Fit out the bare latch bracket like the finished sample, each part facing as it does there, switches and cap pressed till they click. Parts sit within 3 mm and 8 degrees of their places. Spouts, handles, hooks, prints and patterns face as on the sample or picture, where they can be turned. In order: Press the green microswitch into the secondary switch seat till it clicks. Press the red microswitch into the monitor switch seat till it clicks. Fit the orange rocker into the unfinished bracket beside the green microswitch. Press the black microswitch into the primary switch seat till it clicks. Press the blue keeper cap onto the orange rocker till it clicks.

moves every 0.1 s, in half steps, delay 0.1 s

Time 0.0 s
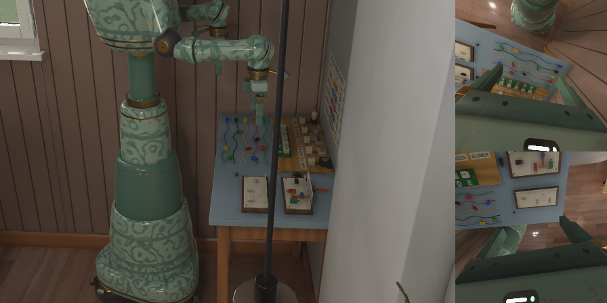C528 R525673640501600500511500401110e453619656 L492668735500600500489500599110e432621776

hold
B501499497
B502497490
B504494481
B506491471
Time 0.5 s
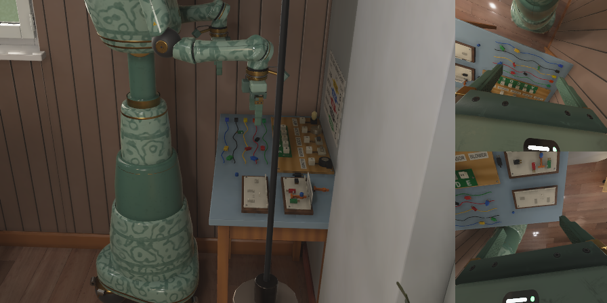C528 R523673637501600499509499400110e453619655 L493668733500600500491500600110e435621774

B508487461
B510484452
R500500498 B512482444
B513480437
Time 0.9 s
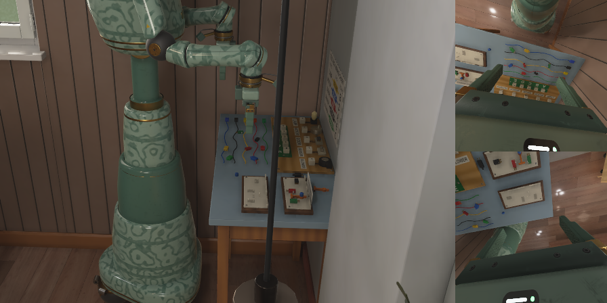C528 R515673615501600500493500400110e448619645 L499668714500600500507500600110e447621766

B514477430
B515475425
B516474421
B516473418
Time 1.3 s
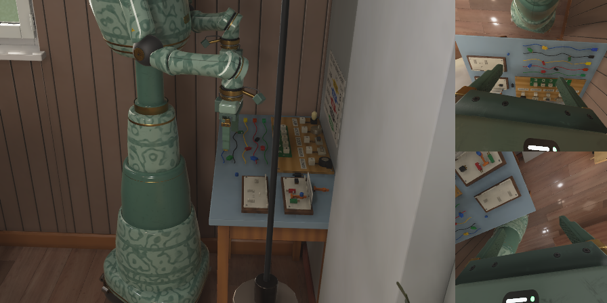C528 R499673590501600499474500403110e439619632 L503668691500600501526500597110e463621750

B516472416
B516472416
B516472417
B516473419
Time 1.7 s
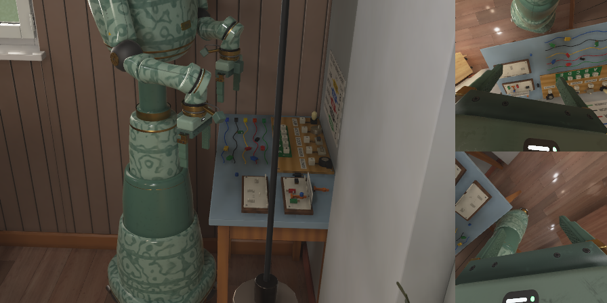C528 R473673564501600499452500412110e424619619 L501668661500600501548500587110e477621728

B516474422
B515476426
B513478432
B512480439
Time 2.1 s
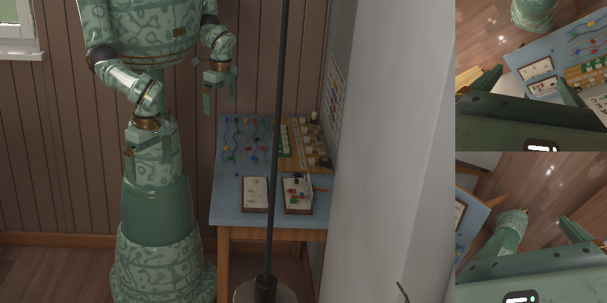C528 R445673547500600499434500425110e409619611 L494668635500600501566499575110e484621706

B511482447
B510485454
B508489463
B506492473
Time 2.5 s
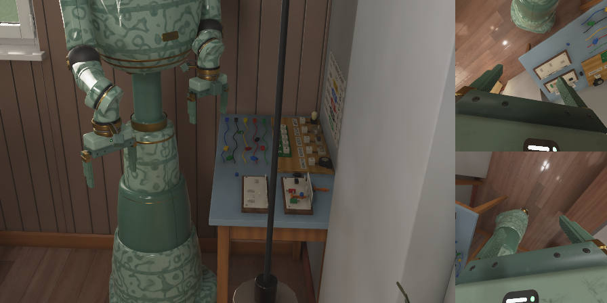C528 R424673539500600499424500436110e399619608 L485668619500600501577499564110e486621692

B503495484
B501497493
hold
hold
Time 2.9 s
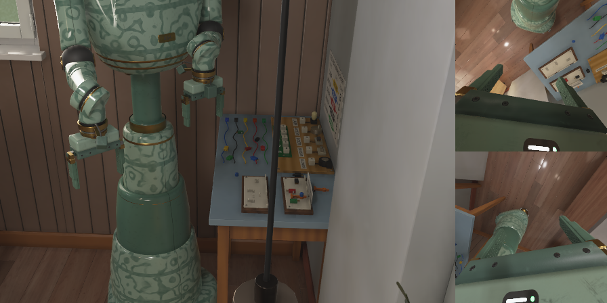C528 R421673538500600499422500437110e397619607 L484668617500600501578499563110e486621689

hold
hold
hold
hold
hold
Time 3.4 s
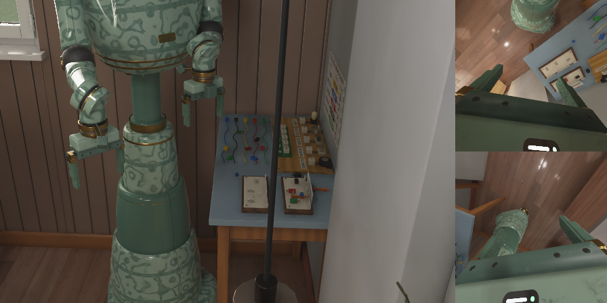C528 R421673538500600499422500437110e397619607 L484668617500600501578500563110e486621689

R500498500e496510498 L500498500e494510499
Re492520497 Le488520497
Re490526495 Le486526497
R500500500 L498500500
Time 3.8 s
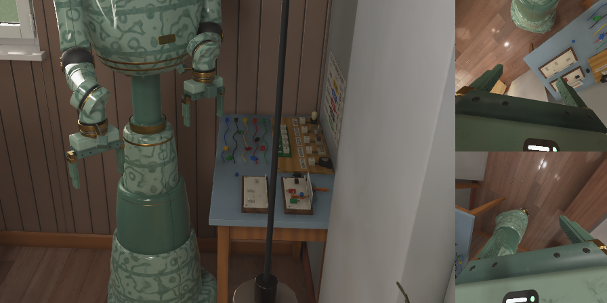C528 R421673538500600499422499437110e396623607 L484668617500600500578500563110e485624688

hold
hold
L502500502
R500500502
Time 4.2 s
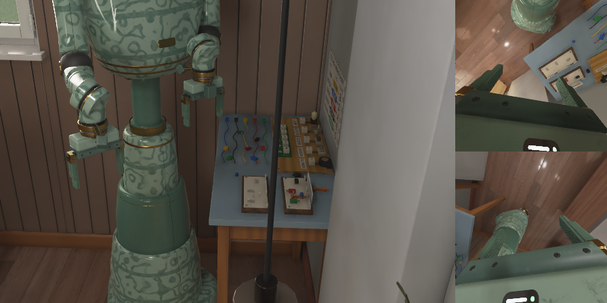C528 R421673538500600499422500437110e396623606 L484668617500600500578500563110e484625688

hold
Re496506500 Le494506499
R500504500 L500504500
R500512500e498516498 L500512500e496516500
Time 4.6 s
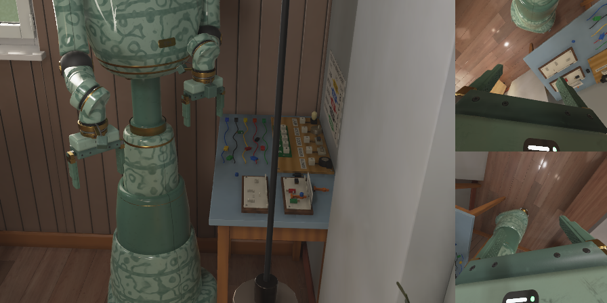C528 R421673538500600499422500437110e395624606 L484668617500600500578500563110e484625688

R500522500e500526500 L500522500e500526500
R500534502e498538500 L500534500e498538500
R500542500e500542500 L500542500e500542500
R500550500e504544500 L500550500e504544500
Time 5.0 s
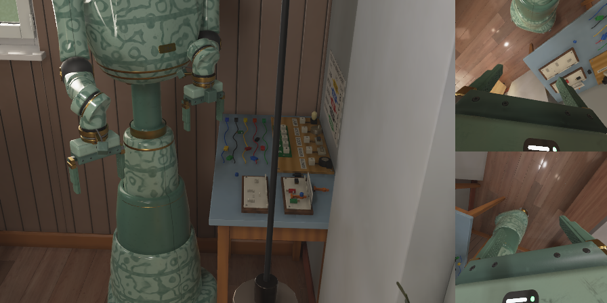C528 R421680538500600499422500437110e395631606 L484675617500600500578500563110e484632688

R500554500e506544503 L500554500e508544503
R500550500e504544502 L500550500e504544502
R500542500e500544500 L500544502e500544500
R500540500e498544500 L500540502e498544500
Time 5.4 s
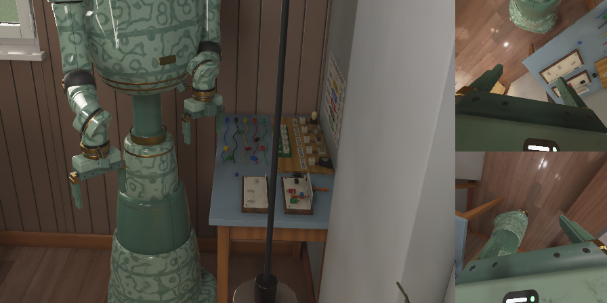C528 R421690538500600499422500437110e396640607 L484684617500600501578499563110e485641689

R500544502e500544500 L500542502e500544500
R500542502e500544500 L500542500e500544500
R500542502e500544500 L500542500e500544500
R500544500e500544500 L500544500e500544500
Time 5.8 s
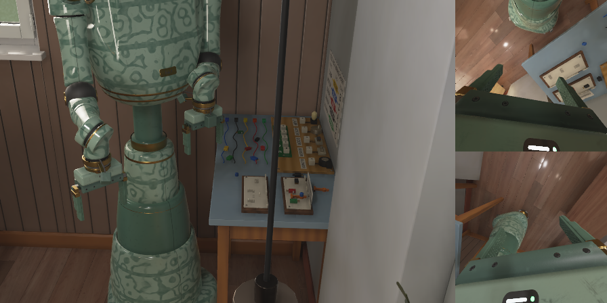C528 R421699538500600499422500437110e396649607 L484693617500600501578499563110e485651689

R500542500e500544500 L498542500e500544500
R500542500e500544500 L500542500e500544500
R500544500e500544500 L500542500e500544500
R500542500e498544500 L500542500e498544500
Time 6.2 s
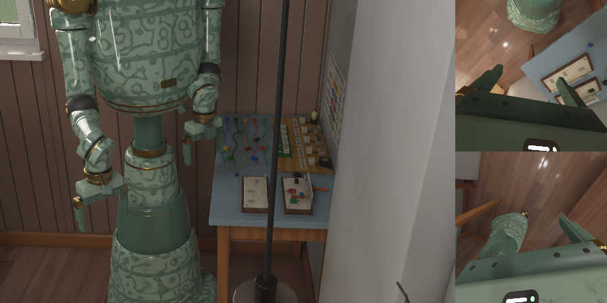C528 R421708538500600499422500437110e396658607 L484703617500600501578499563110e485660689

R500540500e498544500 L500540502e498544500
R500542500e500544500 L500544502e500544500
R500542502e500544500 L500544500e502544500
R500540502e500544500 L500542500e500544498
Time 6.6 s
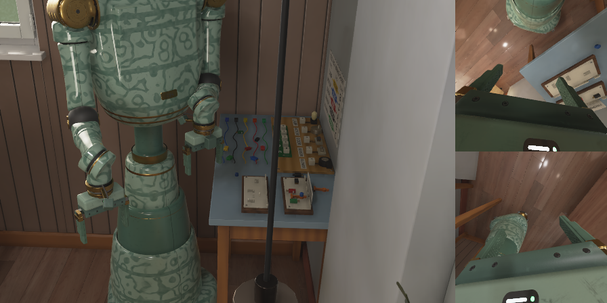C528 R421717538500600499422500437110e396668607 L484712618500600501578499563110e485669689

R500542500e500544500 L500540500e500544498
R500544500e500544498 L498542500e500544500
R500540500e500544498 L500542500e500544500
R500534500e496544498 L500536500e496544498
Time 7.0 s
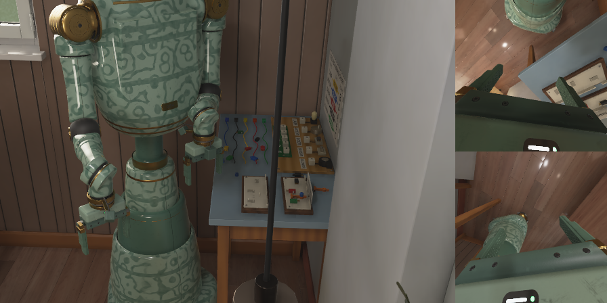C528 R421726538500600499422500437110e396677607 L484721617500600501578499563110e485678688

R500526500e492540495 L500526500e492540497
R500514500e494526497 L500514500e494526497
hold
hold
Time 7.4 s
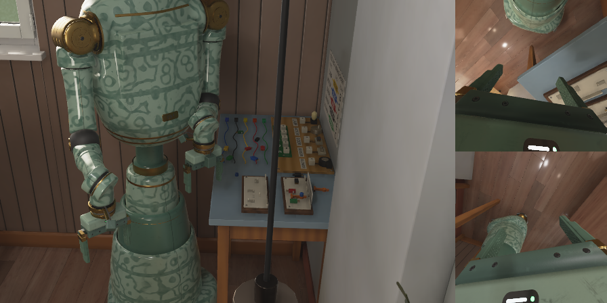C528 R422731538500600499422500437110e395683606 L484725617500600500578500563110e484684688

hold
hold
L507502531500494500496
L514504562500486500489
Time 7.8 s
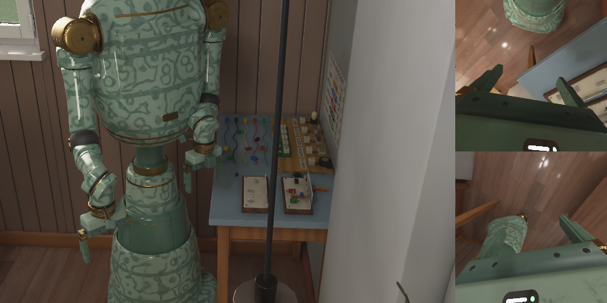C528 R421731538500600499422500437110e395683606 L484725618500600500578500563108e484684690

L521506589500482500500
L524508601500478500494e506498599
L526508607500476500500e512490608
L526508607502478500493e514482608
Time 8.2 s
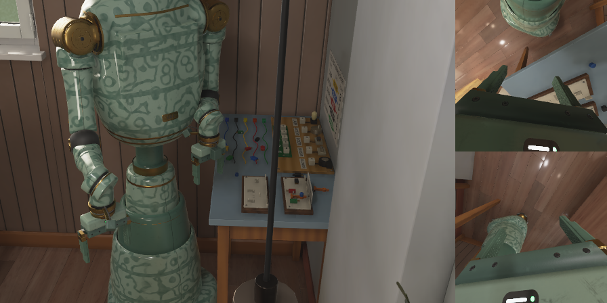C528 R421731538500600499422500437110e395683606 L489726636500600500568500573093e484684710

L526508607502478500500
L526508607500476500494
L526508607500476500500
L526508607502478500493
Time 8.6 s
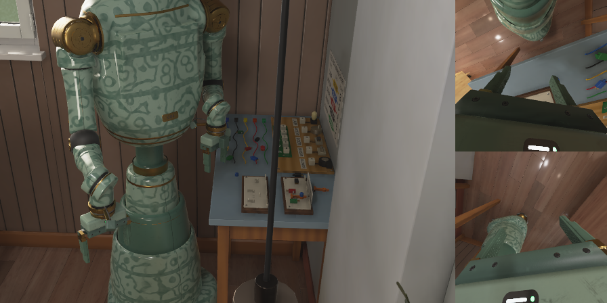C528 R421731538500600499422500437110e395683606 L494728659500600500555500584080e488676734

L526508605502478500500
L526508605500476500494e531424597
L526508607500476500500
L526506607502478500493
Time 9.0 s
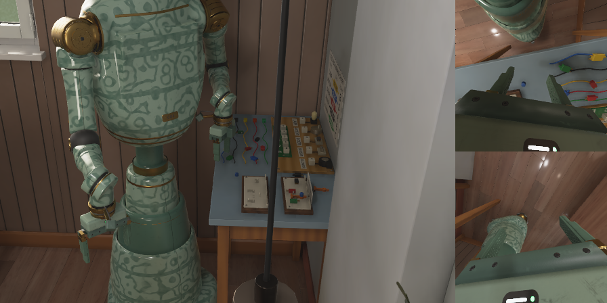C528 R421731538500600499422500437110e395683606 L499729681500600500540500592067e494660755

L526506607502478500500
L526506607500476500494
L526508607500476498500
L526508599500478498494e486420541
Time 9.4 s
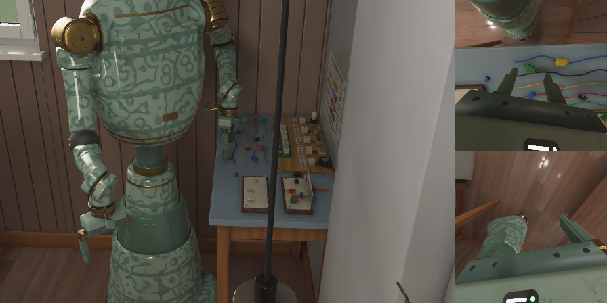C528 R421731538500600499422500437110e395683606 L505731706500600500522500598054e496640768

L528504563500486496500e402480516
L517502536500492498500e311540475
L497502528502494500500e312552453
L491502525502494502500e391526465
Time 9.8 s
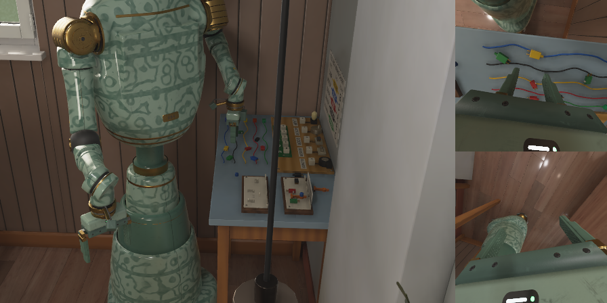C528 R422731538500600499422500437110e395683606 L509731716500600500514500599048e469641767

L500502522e453506483
L506502521500496500500e477500492
L504502520500496500500e482498494
L504500520500494500500e486498497
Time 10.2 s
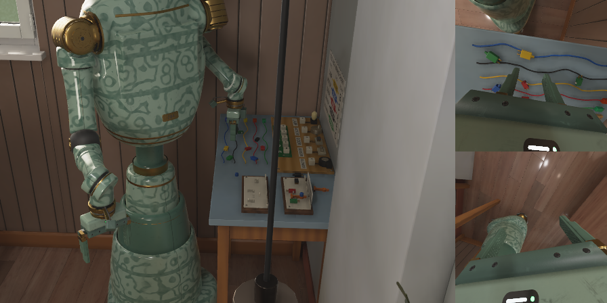C528 R422731538500600499422500437110e395683606 L509732721500600500511500599048e462642764

R498500500 L504500520e486498497
L507502529500494500493e480498494
L514504558500486500500e469500487
L521506589500480498489e458506476
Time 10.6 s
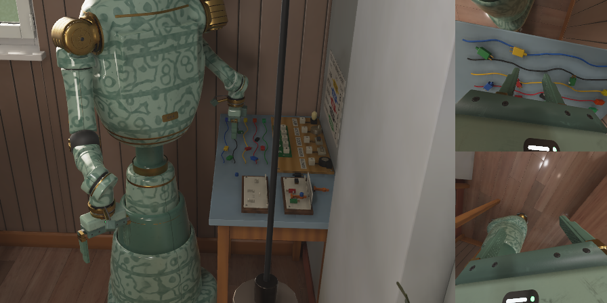C528 R421731538500600499422500437110e395683606 L510732727499600500507500600041e458641763

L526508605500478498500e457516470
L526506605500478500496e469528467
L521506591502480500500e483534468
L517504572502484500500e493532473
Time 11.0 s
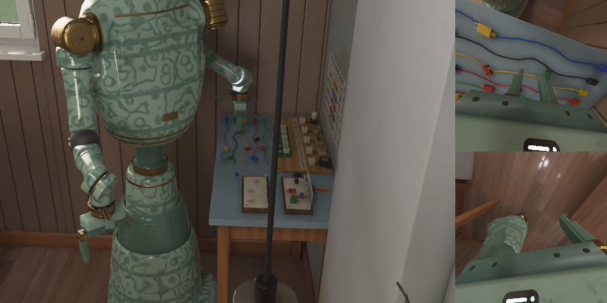C528 R421731538500600499422500437110e395683606 L515733748500600499491501600031e452646757

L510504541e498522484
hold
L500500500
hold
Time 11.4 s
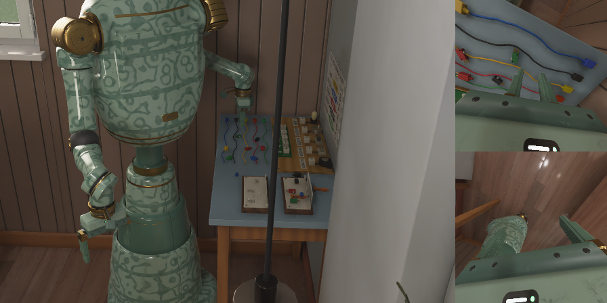C528 R421731538500600499422500437110e395683606 L517734755500600500486500599031e451648755

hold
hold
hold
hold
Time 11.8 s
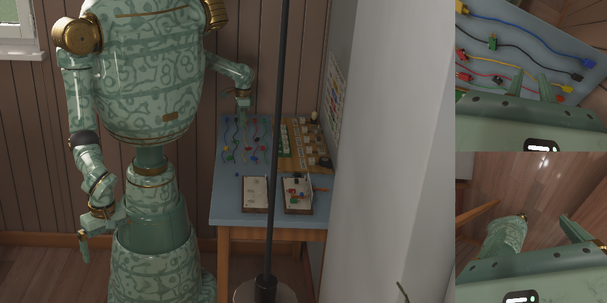C528 R421731538500600499422500437110e395683606 L517734755500600500486500599031e451648755

L495500473e485522472
L489500445e470544441
L484498420500502500500e465548428
L483498412500504500500e470534439
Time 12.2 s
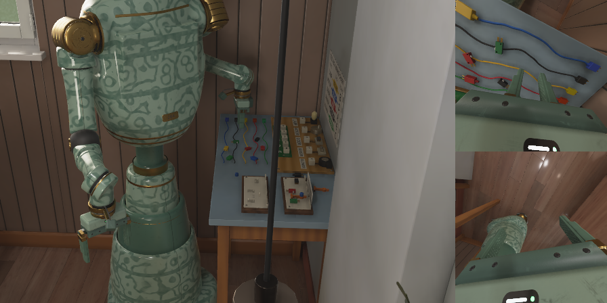C528 R421731538500600499422500437110e395683606 L516734748500600500486500599031e446655745

L484500416
L487500432e486508479
L492500461e494500495
L497500486e500496504
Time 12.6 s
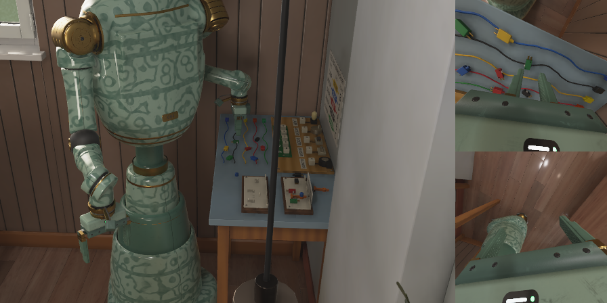C528 R421731538500600499422500437110e395683606 L512734732500600500488500599031e443658739

Le500498502
hold
L500502502
L498518502500504500500
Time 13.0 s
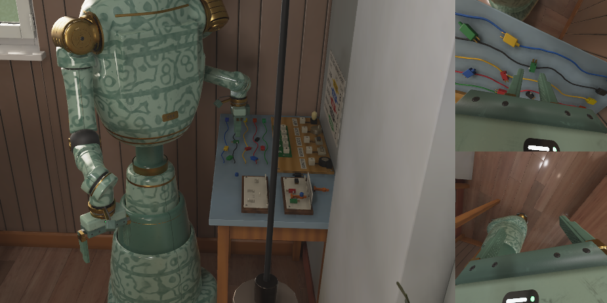C528 R421731538500600499422500437110e395682606 L512734731500600500488500599031e444658739

L498536504500506500500
L500542504
L500540502500502500500
L500532500
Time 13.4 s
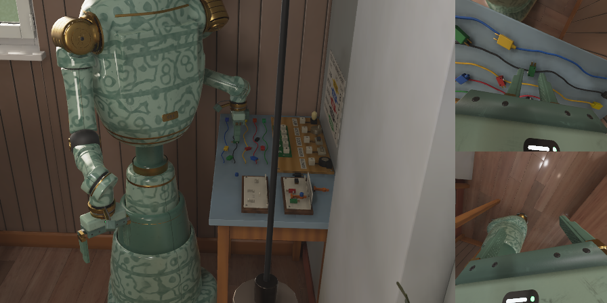C528 R421731538500600499422500437110e395682606 L512742732500600500490500600031e445660738

L500522500
L500512500
hold
hold
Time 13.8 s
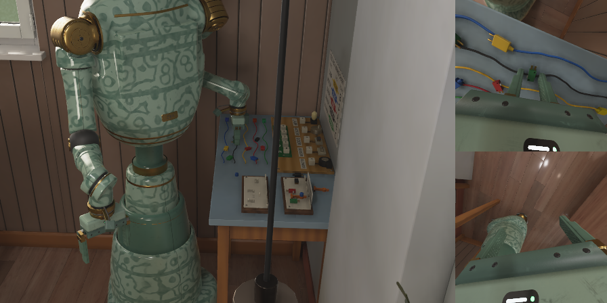C528 R421731538500600499422500437110e395682606 L512744732500600500491500600031e446660738

L500506500
L500500500500500500493
L500498500
hold
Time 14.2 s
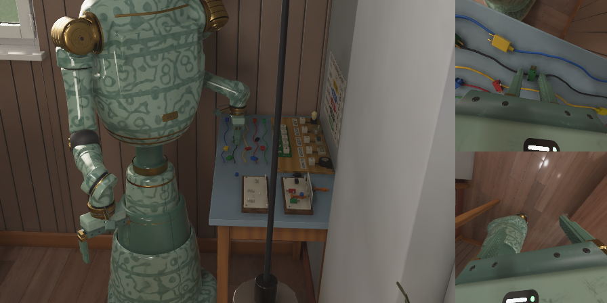C528 R421731538500600499422500437110e395683606 L512744732500600500491500600024e445660738

hold
L500498500500500500476
hold
hold
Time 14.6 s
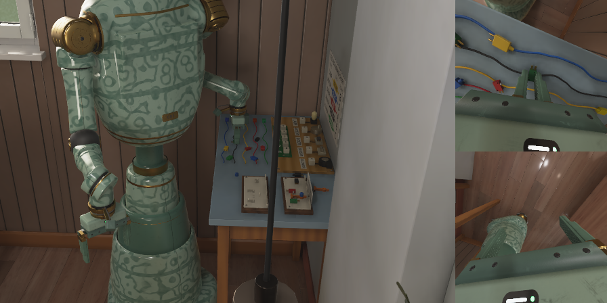C528 R421731538500600499422500437110e395682606 L512743732500600500491500600015e445660738

hold
L498496498500502500500
L499474494500506500500
L501454488500510500500
L503460474498522500500
L504480460498532500500
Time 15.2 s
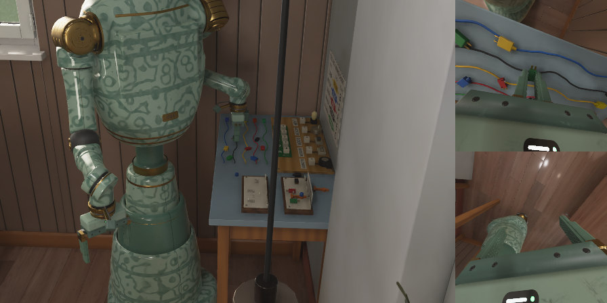C528 R421731538500600499422500437110e395682606 L512737730500600500496500600015e444658740

L505492454500538500500
L505496454500540500500
L505496454500540500500
L505496454500538500500e518514500
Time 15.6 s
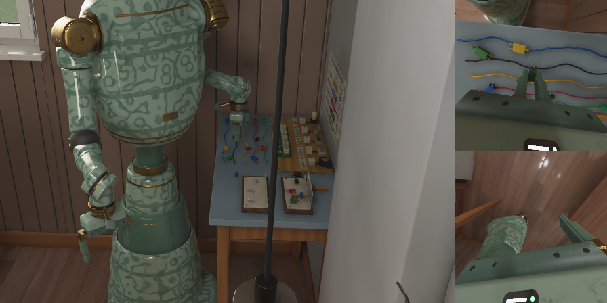C528 R421731538500600499422500437110e395682606 L513736721500600500524500597015e447659742

L505498454500538500500e518514500
L505498452498538500500e522514502
L505496452498538500500e526512505
L505496454500538500500e528514503
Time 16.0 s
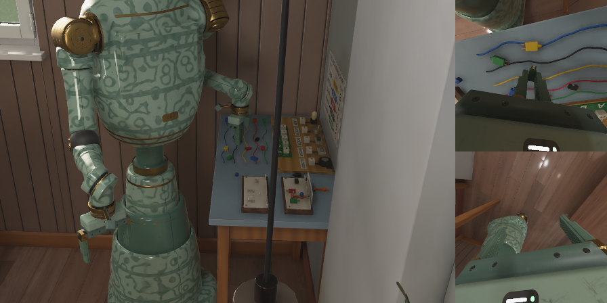C528 R421731538500600499422500437110e395683606 L514735711500600500550500587015e451662742

L505496454500540500500e530514501
L505498454500540500500
L505496454500538500500
L505496454500538500500
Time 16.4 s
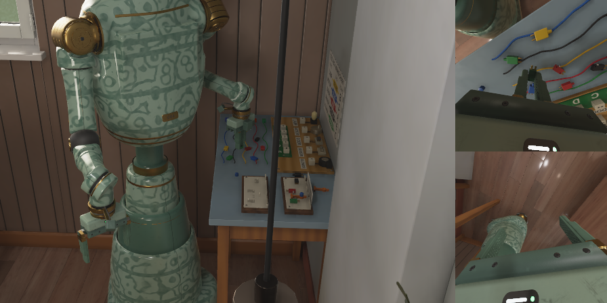C528 R421731538500600499422500437110e395683606 L515734701500600500572500569015e458665742

L505496452498538502500
L505498454500538502500
L505498454500538500500
L503496454500538500500
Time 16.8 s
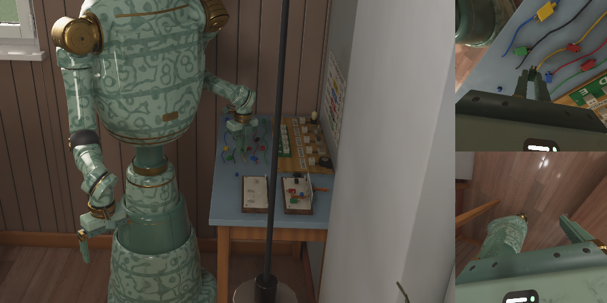C528 R421731538500600499422500437110e395683606 L516734690500600500590500543015e465669741

L503496454498538500500
L505496454498540500500
L505496454500540500500
L505498454500538500500
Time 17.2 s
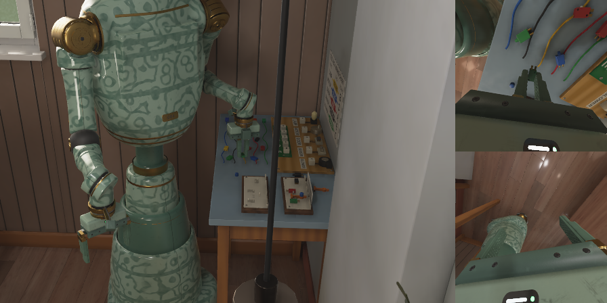C528 R421731538500600499422500437110e395683606 L517733682500600500598500519015e473673738

L505498454500538500500
L505496452500538500500
L505496452500538500500
L503496454498540500500
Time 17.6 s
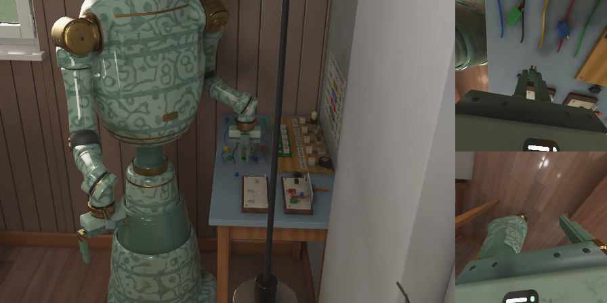C528 R421731538500600499422500437110e395683606 L518733672500600500600500492015e482676733

L503498454498540500500
L503498454500538500500e531516467
L505498454500538500500e530514463
L505500454500538500500
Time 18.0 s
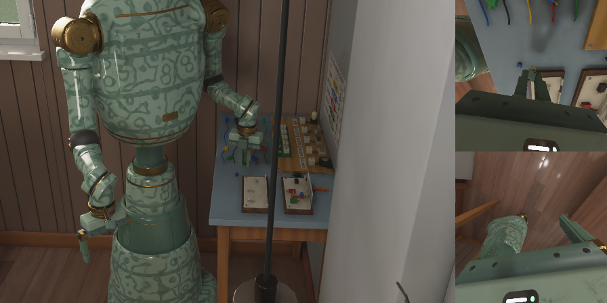C528 R421731538500600499422500437110e395683606 L519732662500600500593500464015e489679727

L505500454500538500500
L505500454500538500500
L505498454500540500500
L505498454498540500500
